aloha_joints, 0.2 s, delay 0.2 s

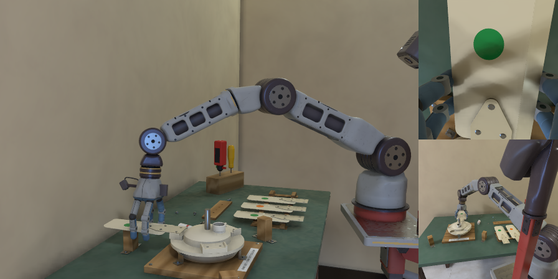R joints -21 58 57 7 60 116, 1002 294 861, 4 14 -99, -16 -98 -14, 76, tips 18 -42 148, 18 51 147, -18 50 147, -18 -42 148. Torso joints 365. Base. Camera 702 1385 1264, 11 -99 -13, -99 -11 0
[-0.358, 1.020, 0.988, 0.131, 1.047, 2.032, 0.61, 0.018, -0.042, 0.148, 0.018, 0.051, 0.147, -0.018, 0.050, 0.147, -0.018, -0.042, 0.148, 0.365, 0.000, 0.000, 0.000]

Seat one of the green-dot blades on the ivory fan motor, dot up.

[-0.359, 1.022, 0.989, 0.131, 1.045, 2.032, 0.64, 0.018, -0.044, 0.148, 0.018, 0.053, 0.147, -0.018, 0.052, 0.147, -0.018, -0.044, 0.148, 0.365, 0.000, 0.000, 0.000]
